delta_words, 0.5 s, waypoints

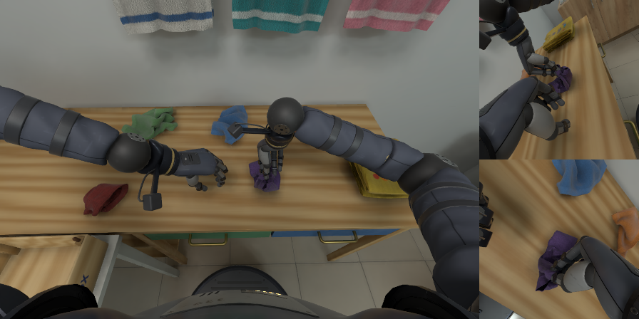R 75 491 299, 5 88 -47, -11 47 88, 0, tips 15 38 125, 22 50 126, 5 50 125, -12 47 121, -27 49 110. L -75 465 251, 13 99 4, -93 14 -35, 26, tips 15 -26 124, 21 -67 125, 4 -68 125, -13 -68 122, -28 -70 109. Base. Head 0 54. Camera 1357, 0 81 58, 100 0 0

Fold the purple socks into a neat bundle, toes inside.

R left 1 down 1 away 8 tipnear 3 ccw 1 tipright 1t504532485i496482492m500493496r500500500l500500500 L right 0 open 1t500500500i500499500m500501499r500500501l500500500 B500500500
